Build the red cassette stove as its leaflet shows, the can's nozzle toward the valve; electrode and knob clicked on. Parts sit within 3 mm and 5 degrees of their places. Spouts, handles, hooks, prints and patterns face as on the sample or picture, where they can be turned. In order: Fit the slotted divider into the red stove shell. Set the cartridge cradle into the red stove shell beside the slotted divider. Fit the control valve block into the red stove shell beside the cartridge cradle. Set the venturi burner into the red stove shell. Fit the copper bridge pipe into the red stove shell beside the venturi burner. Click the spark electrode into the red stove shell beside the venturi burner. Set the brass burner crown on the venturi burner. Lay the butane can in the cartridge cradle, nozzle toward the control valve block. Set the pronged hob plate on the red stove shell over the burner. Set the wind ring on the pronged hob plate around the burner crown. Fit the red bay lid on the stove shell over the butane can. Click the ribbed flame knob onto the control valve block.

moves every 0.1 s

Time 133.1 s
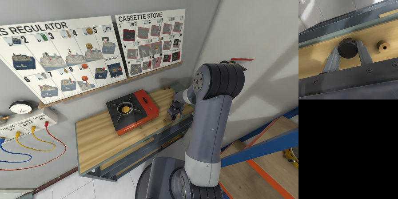C549 R548667352500600500413500451038e547540303

R500493499
R499486500
R495479500
R489474501
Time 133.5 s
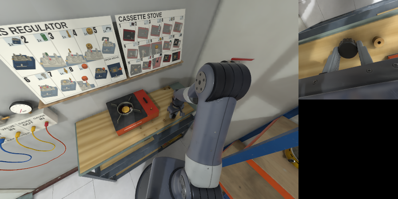C549 R546660352500600500413500451038e546538300

R479470502
R470467503
R463467504
R460469505
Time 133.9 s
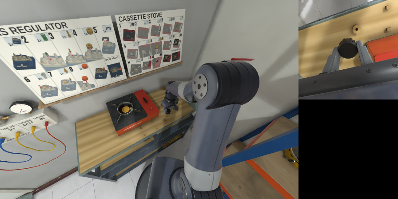C549 R533647354500600500413501451038e541533292

R457474505
R456478506
R459484505
R464490505
